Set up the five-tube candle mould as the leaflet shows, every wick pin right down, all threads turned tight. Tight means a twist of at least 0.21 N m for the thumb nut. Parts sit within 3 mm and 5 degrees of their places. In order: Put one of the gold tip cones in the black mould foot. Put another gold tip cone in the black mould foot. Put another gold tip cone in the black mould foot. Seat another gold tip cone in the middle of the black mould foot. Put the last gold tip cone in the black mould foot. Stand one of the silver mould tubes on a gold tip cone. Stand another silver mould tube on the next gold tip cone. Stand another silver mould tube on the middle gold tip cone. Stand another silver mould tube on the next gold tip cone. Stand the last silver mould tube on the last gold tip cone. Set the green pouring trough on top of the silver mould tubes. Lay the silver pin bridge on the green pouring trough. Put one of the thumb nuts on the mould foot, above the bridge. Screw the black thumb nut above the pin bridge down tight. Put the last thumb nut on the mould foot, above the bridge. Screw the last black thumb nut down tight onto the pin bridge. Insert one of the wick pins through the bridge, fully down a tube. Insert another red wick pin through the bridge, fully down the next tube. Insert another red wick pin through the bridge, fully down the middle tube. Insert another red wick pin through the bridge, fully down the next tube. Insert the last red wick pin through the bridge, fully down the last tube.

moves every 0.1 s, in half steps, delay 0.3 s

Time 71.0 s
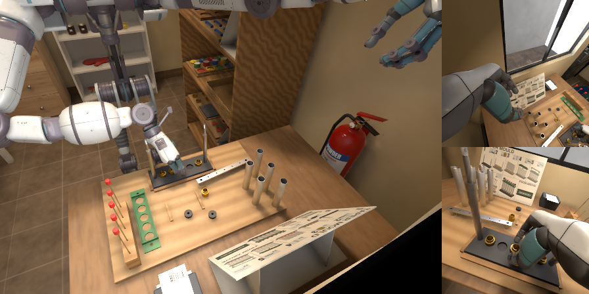C545 R465686407530595512541498409017t522532653i522586655m509553589e330623387 L594551383447585504479483596042t522473653i530411655m506411654e539545470

R499504502t498491501i500502500
R499488502500498500500t498489501i500504500e500488493
R503466500499494502500e502476484
R517440488499484502500t499499500e509454472
R530428478499476504500t501505499e518436463
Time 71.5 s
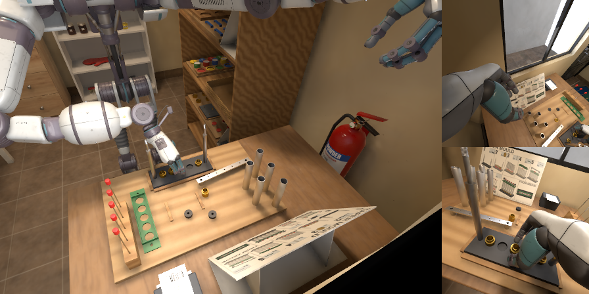C545 R465686407530595512541499409023t522527653i522586655m509555593e330623387 L594551383447585504479483596042t522473653i530411655m506411654e539545470

R545430464498470506500t501506499e528426461
R552442455498468506500e532428464
R553468445499470504500e530440470
R549494436499470504500t500501500e530450478
